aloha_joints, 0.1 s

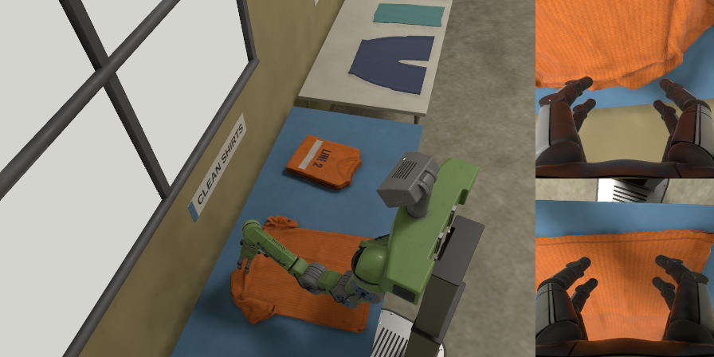R joints -64 -40 43 114 111 155 71, 194 8 920, 5 1 -100, -27 96 0, 90, tips 18 -55 147, 18 51 148, -18 51 148, -18 -52 148. L joints -3 27 24 64 129 130 50, 655 184 981, 20 5 -98, -10 99 3, 93, tips 18 56 147, 18 -53 147, -18 -53 147, -18 54 147. Torso joints 772. Base. Camera -163 855 2710, 44 -48 -76, -83 -55 -13
[-0.050, 0.473, 0.424, 1.111, 2.257, 2.268, 0.872, 0.74, 0.018, 0.056, 0.147, 0.018, -0.053, 0.147, -0.018, -0.053, 0.147, -0.018, 0.054, 0.147, -1.110, -0.691, 0.749, 1.992, 1.943, 2.710, 1.236, 0.72, 0.018, -0.055, 0.147, 0.018, 0.051, 0.148, -0.018, 0.051, 0.148, -0.018, -0.052, 0.148, 0.772, 0.000, 0.000, 0.000]

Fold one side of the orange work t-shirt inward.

[-0.046, 0.462, 0.432, 1.121, 2.254, 2.276, 0.863, 0.79, 0.018, 0.058, 0.146, 0.018, -0.058, 0.146, -0.018, -0.058, 0.146, -0.018, 0.058, 0.146, -1.124, -0.689, 0.754, 1.986, 1.934, 2.716, 1.242, 0.79, 0.018, -0.058, 0.146, 0.018, 0.058, 0.147, -0.018, 0.058, 0.147, -0.018, -0.058, 0.147, 0.772, -0.006, 0.009, 0.000]
